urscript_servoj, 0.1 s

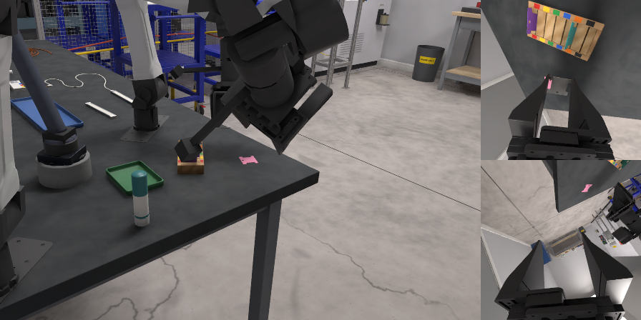R joints 13 8 91 52 47 -26, 401 -116 183, 18 75 -64, -81 49 34, 66. L joints 5 -11 130 51 66 26, 268 195 73, 13 -42 -90, -29 85 -44, 37. Camera 435 -665 409, -11 89 -44, 99 15 5
servoj([0.2247, 0.1366, 1.5935, 0.9132, 0.8120, -0.4515]) # right
rq_move(31) # right
servoj([0.0881, -0.1887, 2.2620, 0.8821, 1.1556, 0.4517]) # left
rq_move(130) # left

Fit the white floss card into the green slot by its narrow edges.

servoj([0.3234, 0.2216, 1.4883, 0.9514, 0.8030, -0.5227]) # right
servoj([0.0833, -0.2049, 2.2706, 0.8563, 1.0783, 0.2444]) # left
rq_move(140) # left
